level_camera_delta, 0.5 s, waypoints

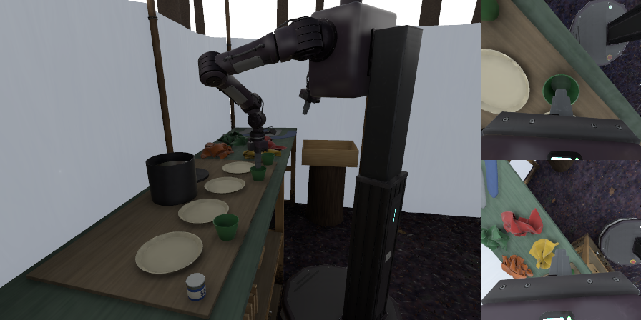R 355 201 1465, -20 95 23, 62 31 -72, 0. L 64 385 1118, 0 100 0, 43 0 -90, 0. Base. Camera 1266, -1 30 95, 100 4 0

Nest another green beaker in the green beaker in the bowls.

R500500500500500500500 L499520499500499500547 B500500500
